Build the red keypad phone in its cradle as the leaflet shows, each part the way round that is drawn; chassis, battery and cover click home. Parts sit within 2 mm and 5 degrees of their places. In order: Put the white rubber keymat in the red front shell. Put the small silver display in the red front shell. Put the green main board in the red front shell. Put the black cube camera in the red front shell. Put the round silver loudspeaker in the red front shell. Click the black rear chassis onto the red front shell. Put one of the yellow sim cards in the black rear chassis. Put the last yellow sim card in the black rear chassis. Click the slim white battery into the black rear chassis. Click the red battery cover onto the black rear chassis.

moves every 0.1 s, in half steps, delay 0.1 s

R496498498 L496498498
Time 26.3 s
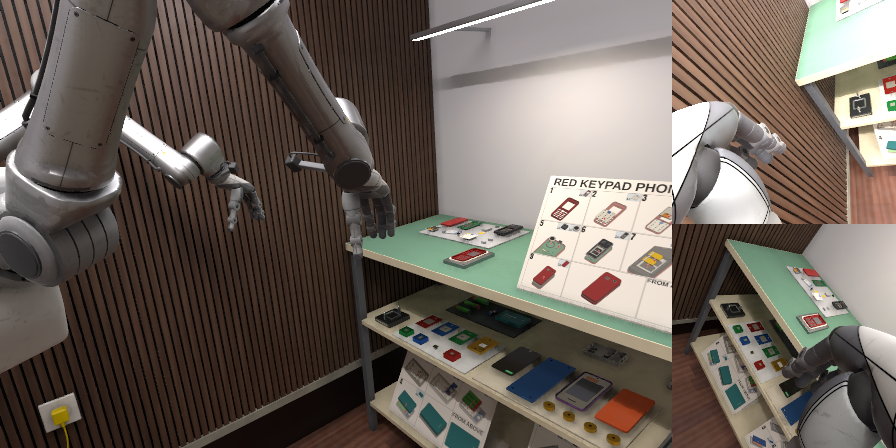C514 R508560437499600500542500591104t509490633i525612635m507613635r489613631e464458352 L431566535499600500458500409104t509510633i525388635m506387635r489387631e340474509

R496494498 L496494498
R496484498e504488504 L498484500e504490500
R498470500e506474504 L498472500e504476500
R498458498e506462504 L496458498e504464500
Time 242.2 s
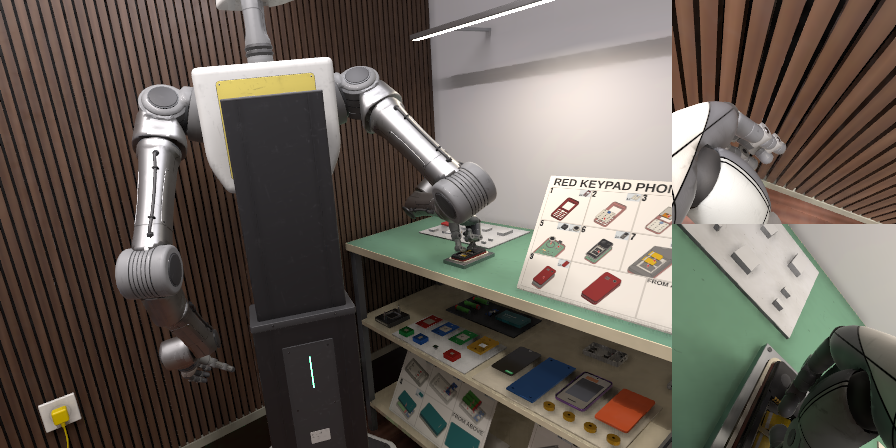C514 R590613559507597477585506552001t518538622i519563624m507547575r489544567e563549470 L392678533557566549581464454104t509510633i525388635m506387635r489387631e401567448

R500500506
R500500506
R500498506t499503499
R500498506t499502499
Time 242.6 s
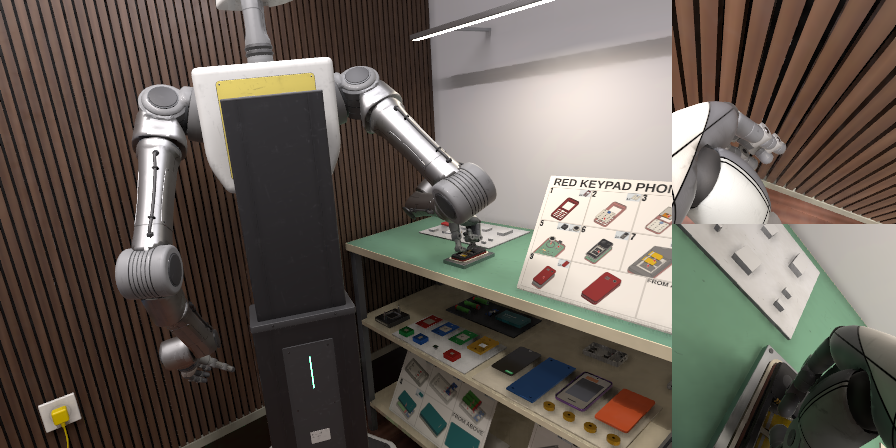C514 R590614560507597477585506552001t517537622i519562624m507547575r489544567e563549471 L392678533557566549581464454104t509510633i525388635m506387635r489387631e401567448

R500500504502500496500t499503499
R498500502507500490500
R494500502509500489500e481502489
R494500500507500488500
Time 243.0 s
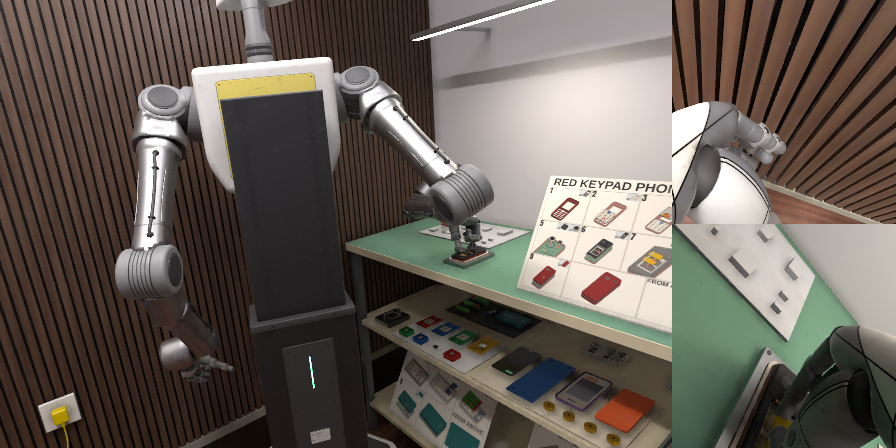C514 R591614560511597480586502552002t517537622i519562623m507547575r489544567e561550470 L392678533557566549581464454104t509510633i525388635m506387635r489387631e401567448

hold
R498500500502500498500
hold
hold
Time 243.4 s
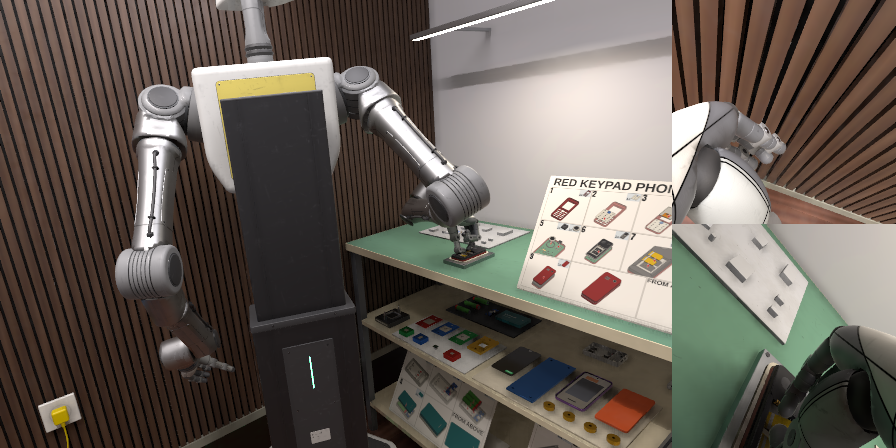C514 R590614560514597482586497552001t518538622i519563624m507547575r489544567e559550469 L392678533557566549581464454104t509510633i525388635m506387635r489387631e401567448

Rt499502500
Rt500501500i500499500
Rt500499500i500501500
hold
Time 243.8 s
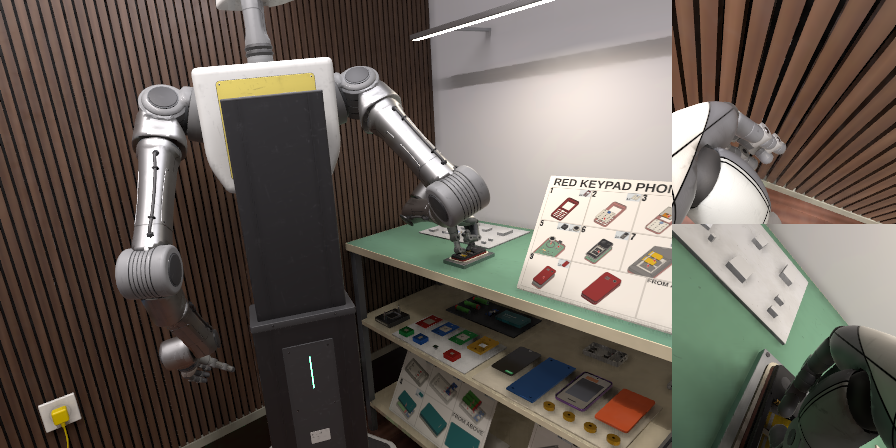C514 R590614560514597483586497552001t518538623i519563624m507547575r489544567e559550469 L392678533557566549581464454104t509510633i525388635m506387635r489387631e401567448

Rt500498500i500502500
Ri500503500m500500502r500500502
Rr500499503
Rm500499503r500499503
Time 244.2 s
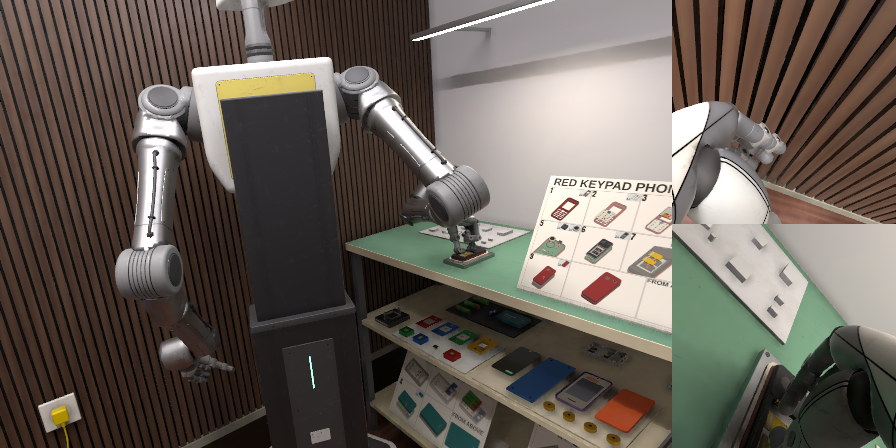C514 R590614560514597483586497552004t517536622i519565624m507547576r489544568e559550469 L392678533557566549581464454104t509510633i525388635m506387635r489387631e401567448

Rm500500502r500499503
Rm500500502
R500498500m500500502r500500501
R502486496
R505476492
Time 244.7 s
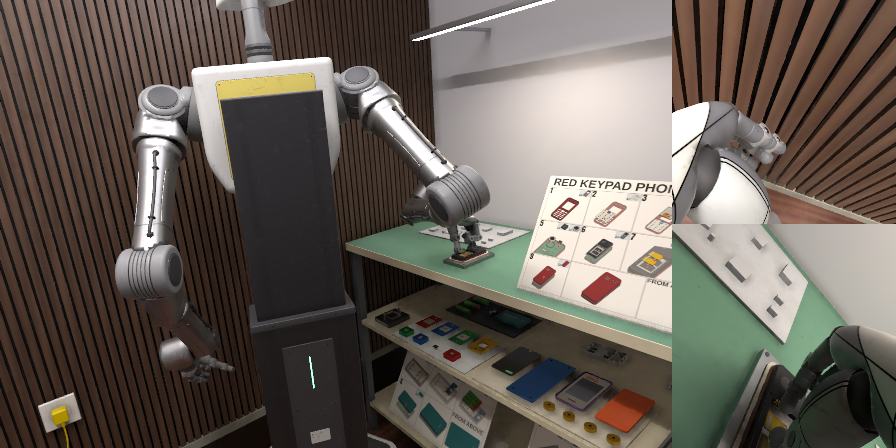C514 R590613560514597483586497552004t517536622i519566624m507547579r489543571e559550469 L392678533557566549581464454104t509510633i525388635m506387635r489387631e401567448

R504480494
hold
hold
R498498502
R498498502500500498500t500498500i500501500
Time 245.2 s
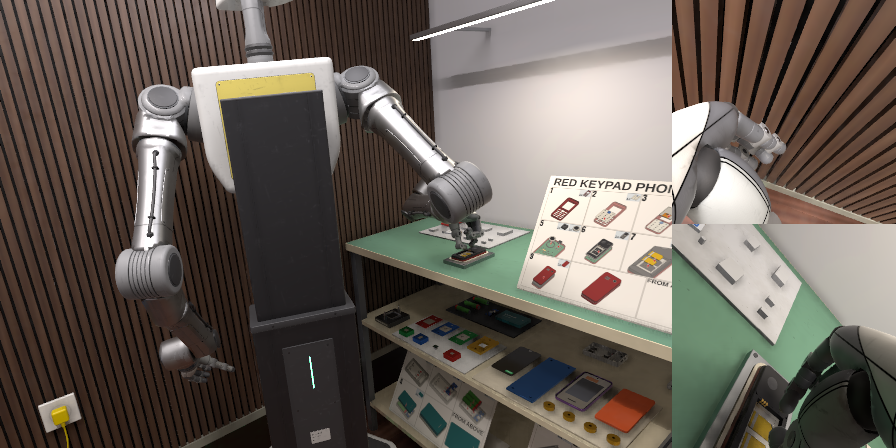C514 R591610558514597483586497552004t517536622i519566624m507547580r489543571e559548467 L392678533557566549581464454104t509510633i525388635m506387635r489387631e401567448

R502500504508498499500t499496500i499504500
R503504508516496497500
R505508510526494496500
R507508515534492494500e458490469
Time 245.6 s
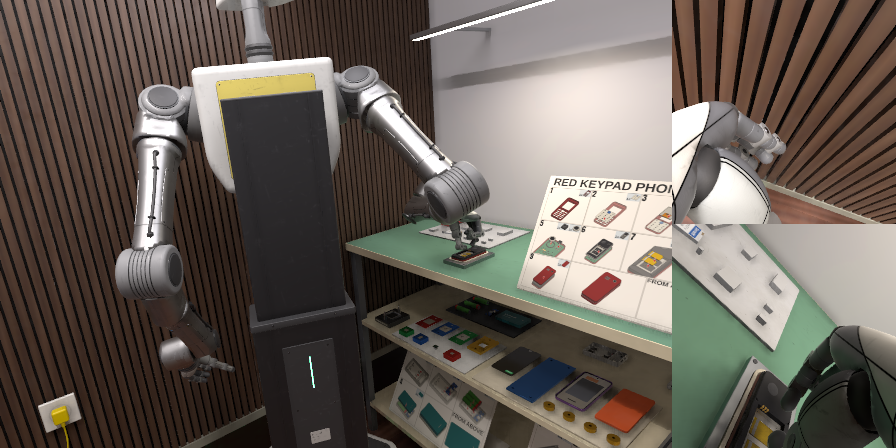C514 R592611560516598490585492553010t517532622i518570624m507547580r489543571e557547465 L392678533557566549581464454104t509510633i525388635m506387635r489387631e401567448

R507508513532492496500e458490471
R507506509526492498500
R504508506
R500508504506498498500
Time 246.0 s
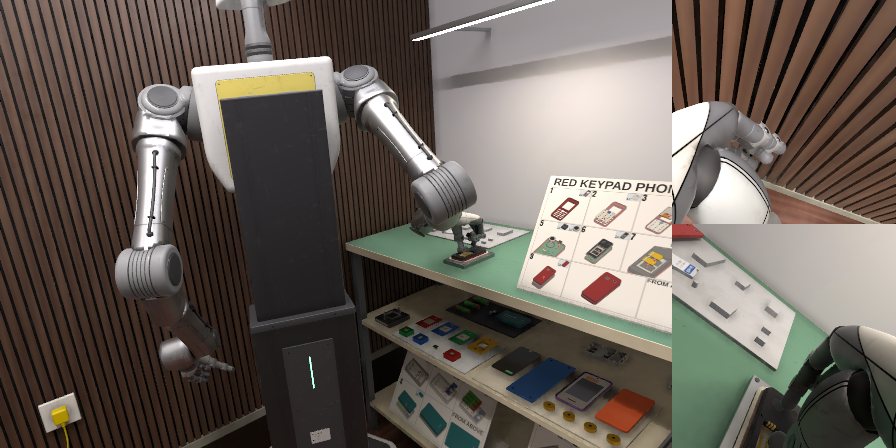C514 R594612563518598511581479554010t517532623i518570624m507547580r489543571e550546460 L392678533557566549581464454104t509510633i525388635m506387635r489387631e401567448

R500510504
R500508502
R500504500
R502502498
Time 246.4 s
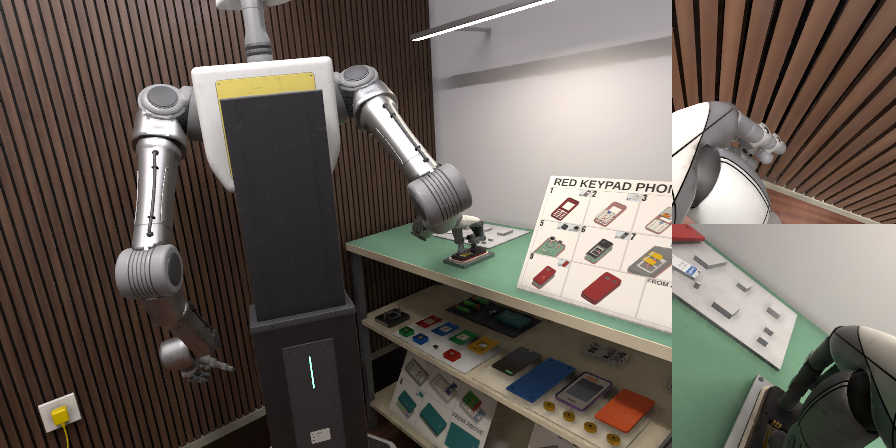C514 R594614563518598512581478554010t517533622i518570624m507547580r489543571e547547460 L392678533557566549581464454104t509510633i525388635m506387635r489387631e401567448

R502502498
R502502498t500498500
hold
hold
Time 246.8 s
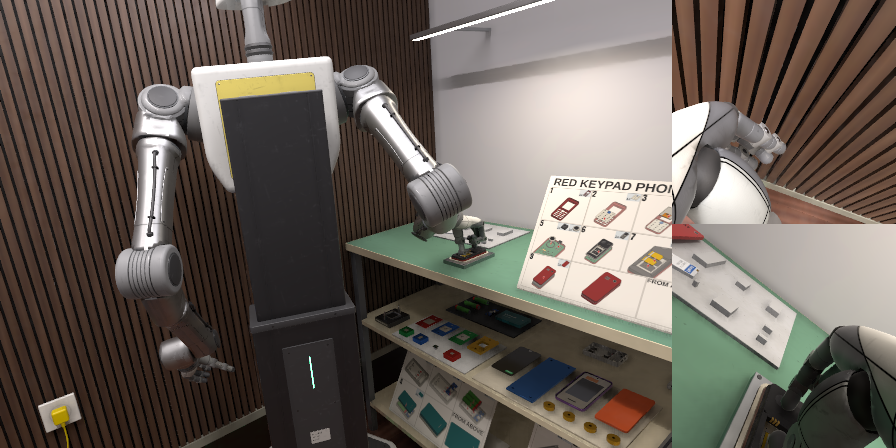C514 R594614562518598512581478554010t517532622i518570624m507547580r489543571e547547460 L392678533557566549581464454104t509510633i525388635m506387635r489387631e401567448

R500494502
R500486502t500499501
R500480502
R500480500
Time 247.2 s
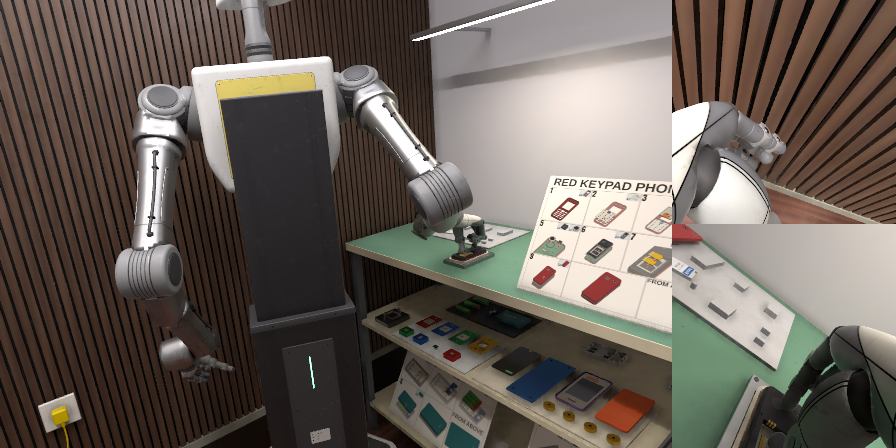C514 R594612562518598512581478554011t516531622i518570624m507547580r489543571e547546459 L392678533557566549581464454104t509510633i525388635m506387635r489387631e401567448

R500486494t500501500
R501490490
R501494492
hold
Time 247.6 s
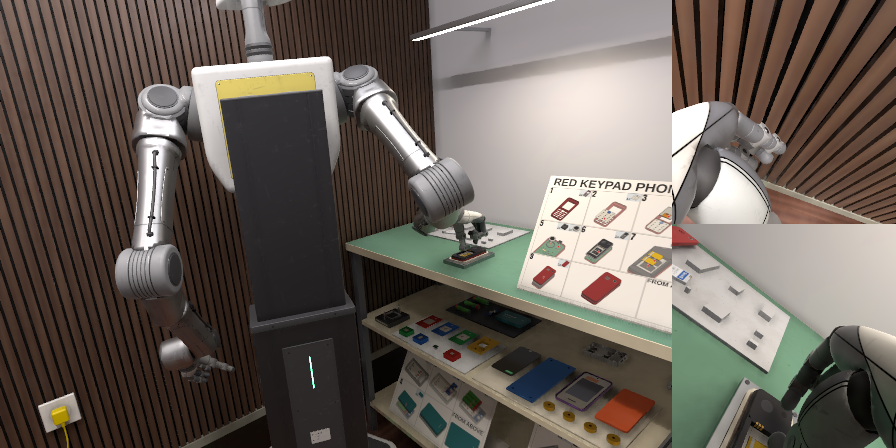C514 R594610561519598512581478554011t517532622i518570624m507547580r489543571e548544458 L392678533557566549581464454104t509510633i525388635m506387635r489387631e401567448

hold
hold
R500492524500498502500t500497500i500503500e529500512
R502484550500494506500t499493500i499506500e556502528
R505482577499492508500i499506500e577510550
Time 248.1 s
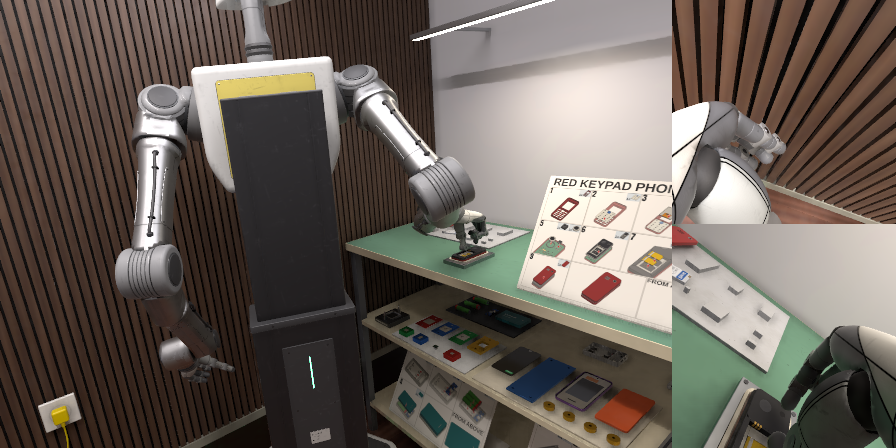C514 R595609562518598512581478555011t516531622i518571624m507547580r489543571e549543458 L392678533557566549581464454104t509510633i525388635m506387635r489387631e401567448

R505486593497490510500
R505490603497488510500
R507492605497488510500
R509496603497488510500e576514590
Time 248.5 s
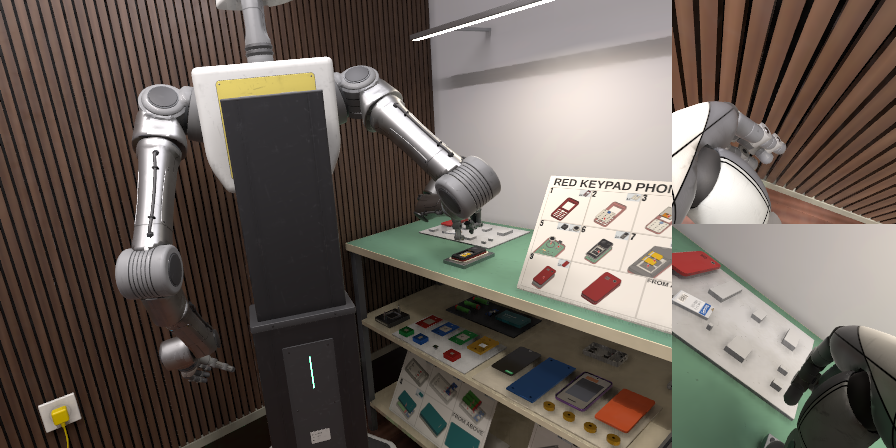C514 R596607579510599512578484560020t515525622i517576624m507547580r489543571e566547471 L392678533557566549581464454104t509510633i525388635m506387635r489387631e401567448

R509498601497490510500e572508593
R507502601497490510500e564508593
R505502601497488510500e553508594
R507504599497488510500e545506593
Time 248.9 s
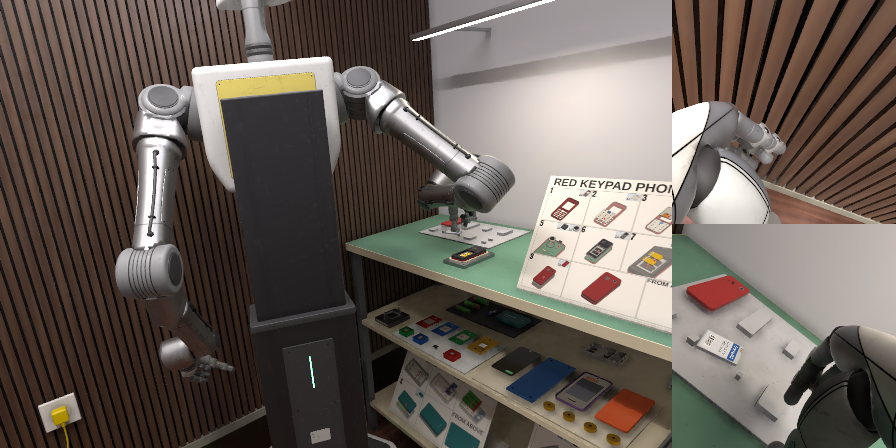C514 R597607601502599511574491567021t515525622i517577624m507547580r489543571e581549490 L392678533557566549581464454104t509510633i525388635m506387635r489387631e401567448

R507506599497490508500e539504595
R505514593497490508500
R502522582497492508500
R498528554
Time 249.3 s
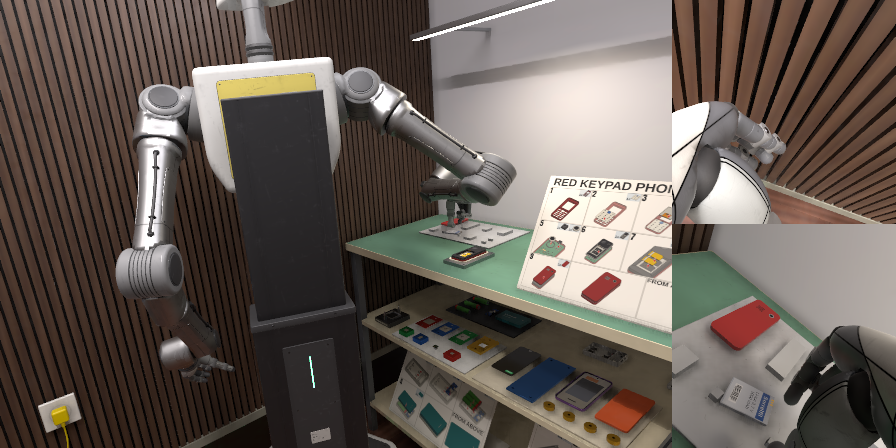C514 R599609621495600508569498572021t515525622i517577624m507547580r489543571e589550510 L392678533557566549581464454104t509510633i525388635m506387635r489387631e401567448

R498526524500498502500
R498516504
R498504498
hold
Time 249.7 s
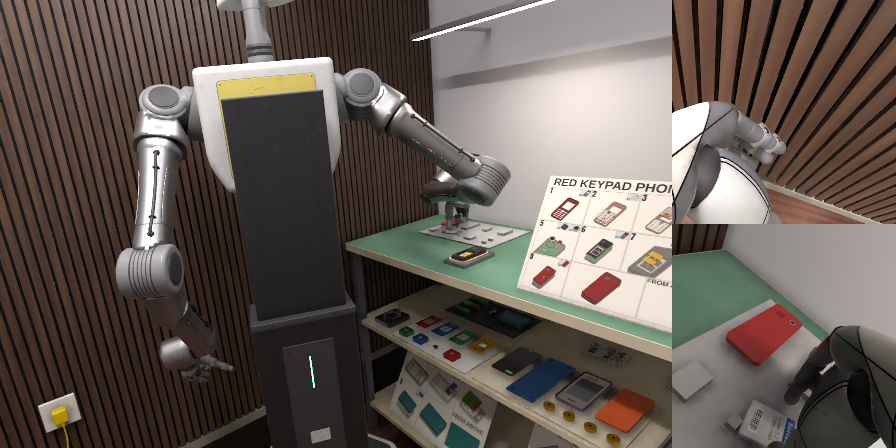C514 R599615628492599507567501574021t515525622i517577624m507547580r489543571e589553518 L392678533557566549581464454104t509510633i525388635m506387635r489387631e401567448

hold
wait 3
R498498498
hold
hold
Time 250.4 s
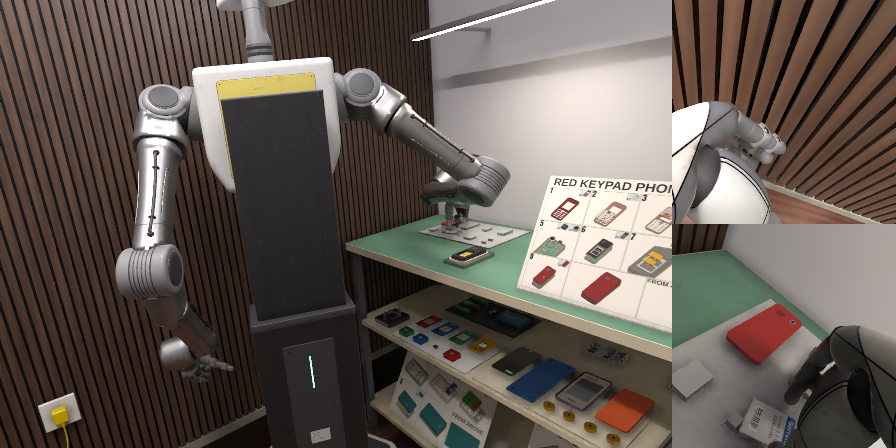C514 R599615628492599507567500574021t515525622i517577624m507547580r489543571e589553517 L392678533557566549581464454104t509510633i525388635m506387635r489387631e401567448

hold
R498506504
R498512506
R496512506500502498500
R498510502
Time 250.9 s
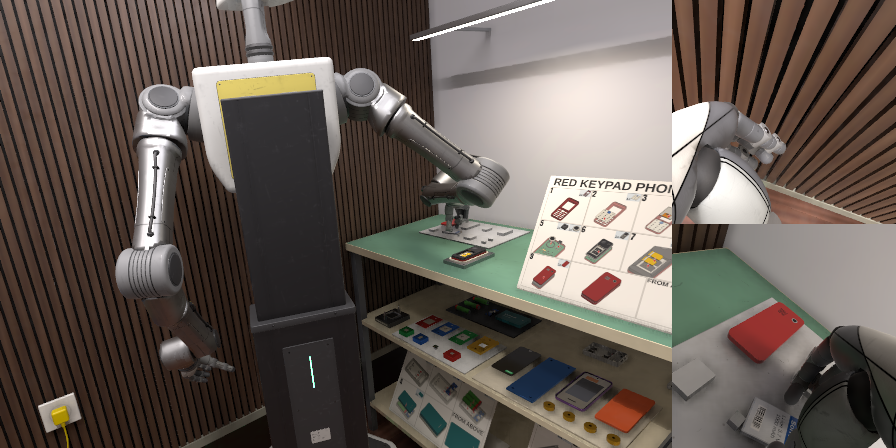C514 R599616629492599507567500574021t515525622i517577624m507547580r489543571e588554518 L392678533557566549581464454104t509510633i525388635m506387635r489387631e401567448

hold
hold
hold
Rt501504500i501496500
Rt501508500i501493500
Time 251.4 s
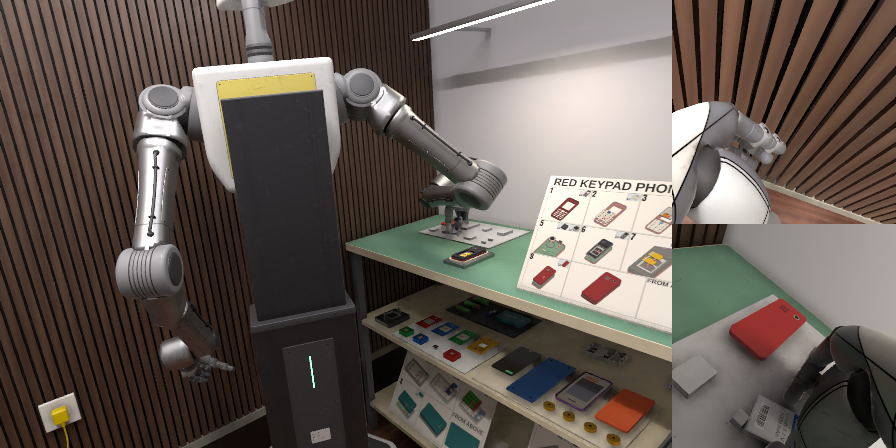C514 R599618629493599507568500573021t515525622i517577624m507547580r489543571e587555518 L392678533557566549581464454104t509510633i525388635m506387635r489387631e401567448

Rt501506500i501493500
Rt501505500i500495500
Rt500502499i500498499
Rt501506498i501495498m500500498r500500499
Rt501509497i502492496m500500496r500500497
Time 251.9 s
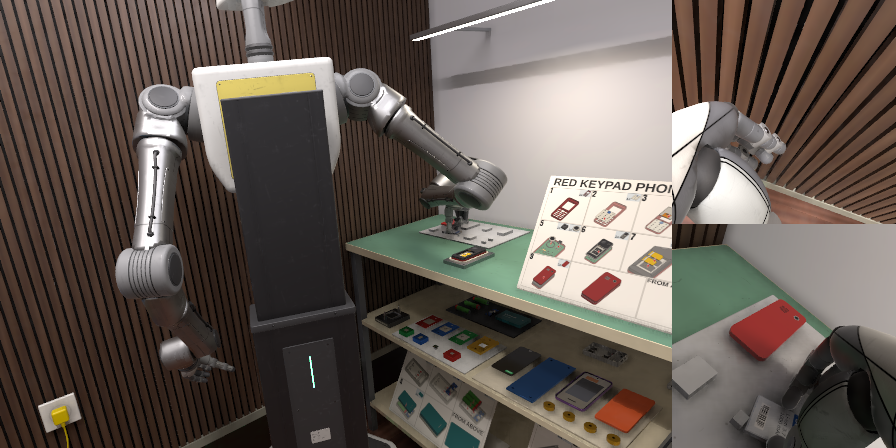C514 R599617629493599507568500573014t516529623i518572624m507547580r489543571e587555518 L392678533557566549581464454104t509510633i525388635m506387635r489387631e401567448

Rt501509497
R496494500t501509497i501491496m500500497r500500497
R496488500t501509498m500500497r500500497
R496482502t501509498m500500497r500500497
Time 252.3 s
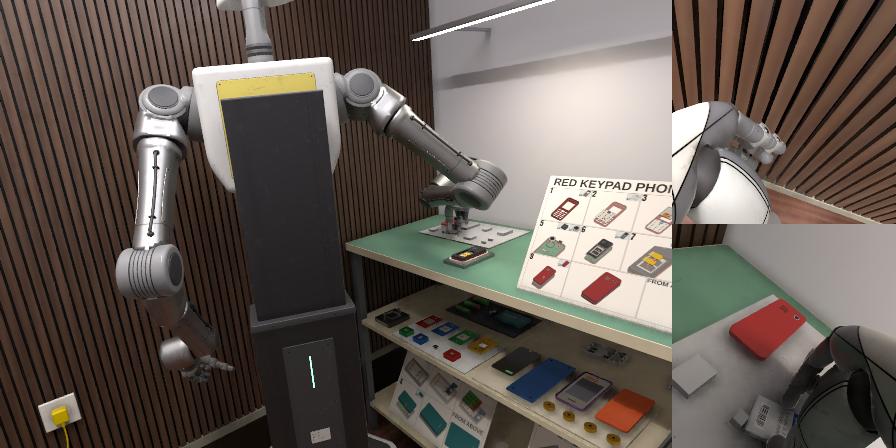C514 R599617629493599507568500573014t516529622i518572624m507547576r489543568e587555518 L392678533557566549581464454104t509510633i525388635m506387635r489387631e401567448

R496480502t501509498m500500497r500500497
R498484500t501510497m500500497r500501497
R498490500
Rt501510497m500500497r500501497
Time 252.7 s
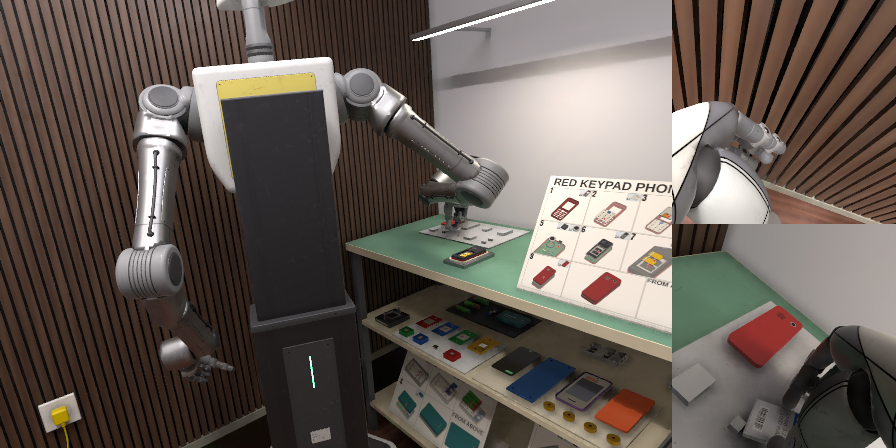C514 R598614629493599507568500573014t516529623i518572624m507547572r489544564e588554518 L392678533557566549581464454104t509510633i525388635m506387635r489387631e401567448

hold
hold
R497486490500494500500t501510497m500501498r500501499
R494476477502488502500
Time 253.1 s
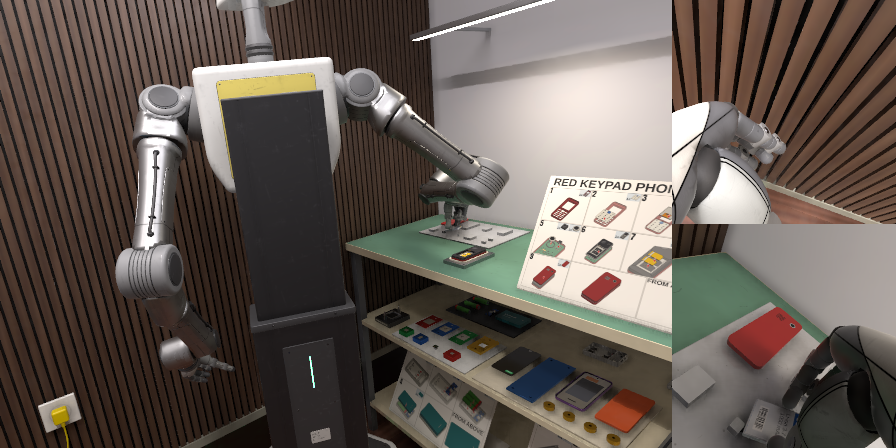C514 R598614629493599507568500573014t516529623i518572624m507547569r489545561e588554518 L392678533557566549581464454104t509510633i525388635m506387635r489387631e401567448

R493478457502478504500e528448452
R492488439502468506500t501510497m500501499r500501499
R491492429500462506500
R491494427500462506500
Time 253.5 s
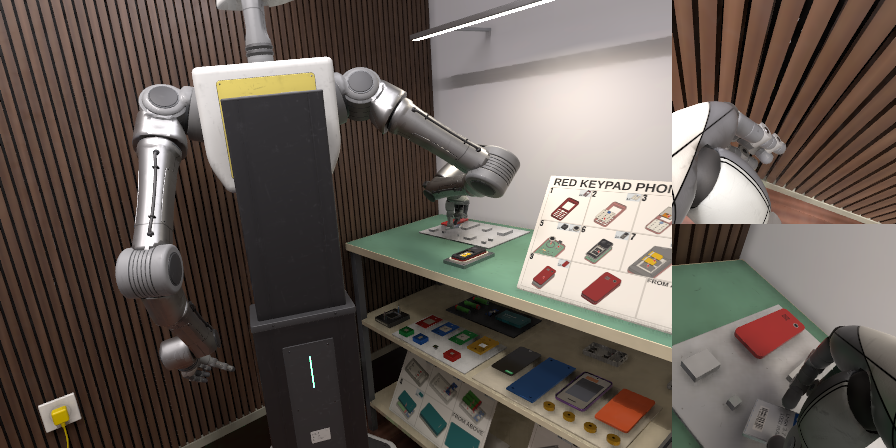C514 R597610621489599507556500583015t516529623i518572624m507548568r489546561e593545509 L392678533557566549581464454104t509510633i525388635m506387635r489387631e401567448

R489494427500462506500
R489496425499462508500
R489496425499460508500
R491496425499460508500
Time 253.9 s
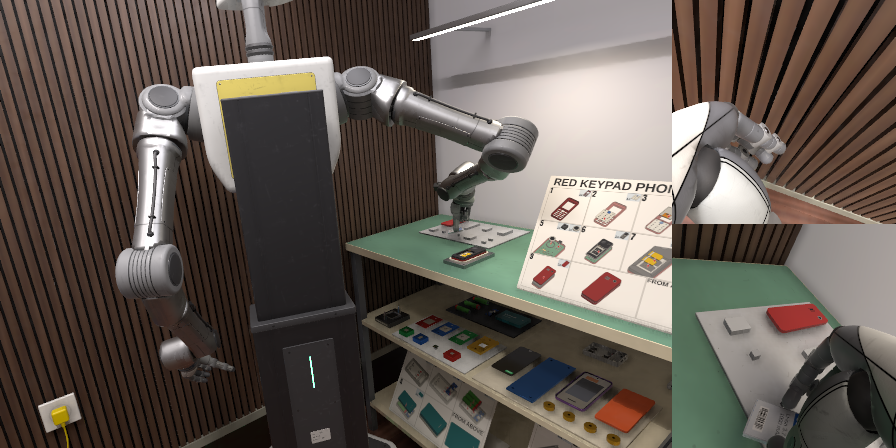C514 R595609606484599503532502595015t516529623i518572624m507549567r489546560e599527498 L392678533557566549581464454104t509510633i525388635m506387635r489387631e401567448

R491496425497462508500
R493498427497464508500
R494498443498470506500
R495500460498478504500
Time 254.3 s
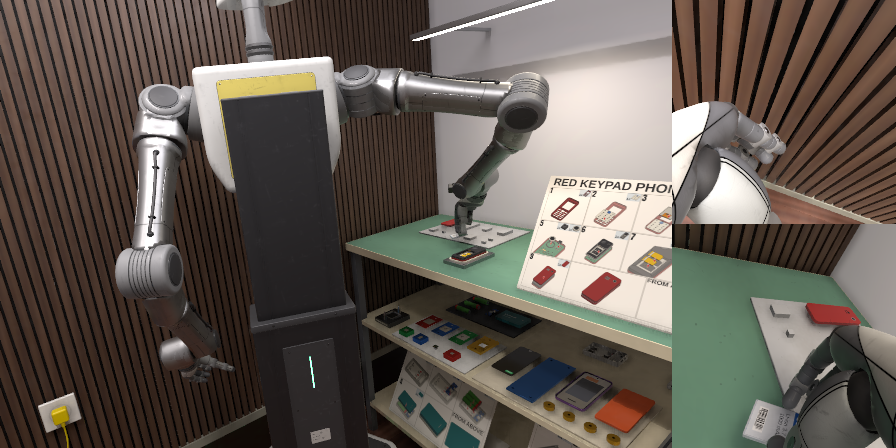C514 R593609590480598497505504600015t516529623i518572624m507549567r489546560e606505498 L392678533557566549581464454104t509510633i525388635m506387635r489387631e401567448

R496500470498482502500
R500498476500486502500
R496496476500484502500e510468527
R490498467498482504500e498498496
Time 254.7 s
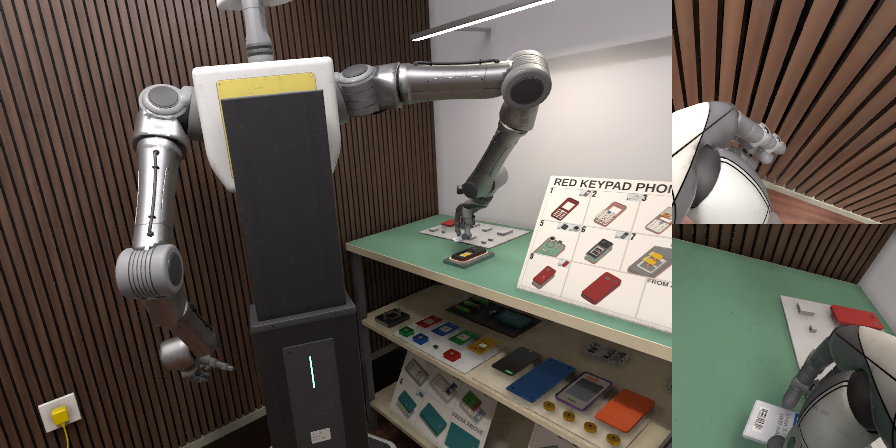C514 R592609583479598494491504599015t516529623i518572624m507549567r489546560e608494503 L392678533557566549581464454104t509510633i525388635m506387635r489387631e401567448

R487502459496480504500t501510497e490522471
R486508447494478506500t501510497e485536459
R486508439494474506500t501510497e481534453
R488502439496468506500t500510497i501491497e476538446
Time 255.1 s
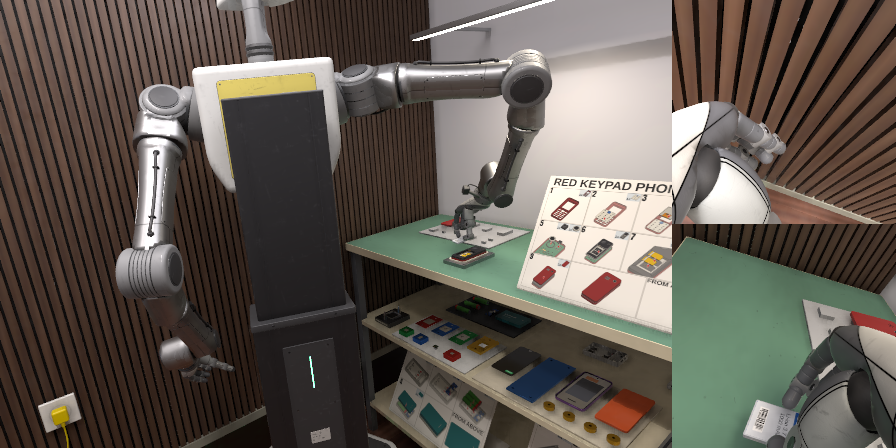C514 R591609576478597490477505597015t516529623i518572624m507549567r489546560e607495499 L392678533557566549581464454104t509510633i525388635m506387635r489387631e401567448

R489500435494466506500t500510497e474536446
R490502437494468504500t500510497e479528460
R493504451496474504500t500509497e484522473
R496510474498484504500t500509497e489524485
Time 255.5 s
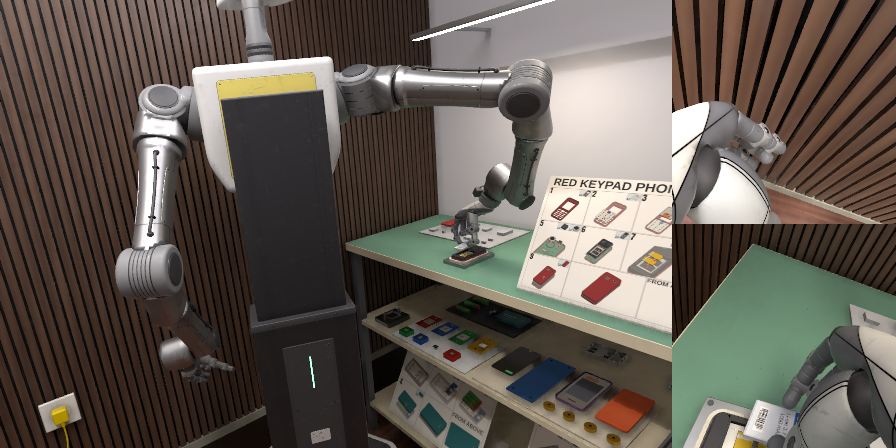C514 R588609562479596482456507589015t516530623i518572624m507549567r489546560e602501489 L392678533557566549581464454104t509510633i525388635m506387635r489387631e401567448

R497512492498492502500t500509497e494522496
Rt500509497
Rt500509498
R498498502t500509498
